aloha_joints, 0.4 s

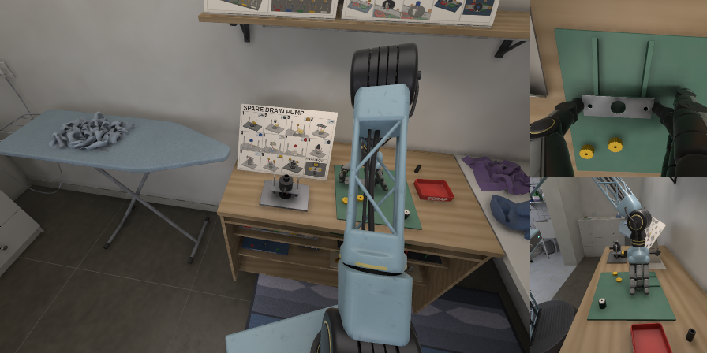R joints 20 49 -19 92 21 43 64, 670 -403 831, 0 0 -100, -39 -92 0, 114, tips 0 -71 177, 30 103 173, 0 67 179, -30 107 171. Torso joints 486. Camera 18 184 1639, 68 -17 -71, -24 -97 0
[0.358, 0.861, -0.329, 1.599, 0.367, 0.743, 1.115, 0.75, 0.000, -0.071, 0.177, 0.030, 0.103, 0.173, 0.000, 0.067, 0.179, -0.030, 0.107, 0.171, 0.486]

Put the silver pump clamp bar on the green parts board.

[0.361, 0.864, -0.327, 1.598, 0.369, 0.743, 1.111, 0.99, 0.000, -0.090, 0.176, 0.030, 0.124, 0.157, 0.000, 0.086, 0.179, -0.030, 0.123, 0.158, 0.485]
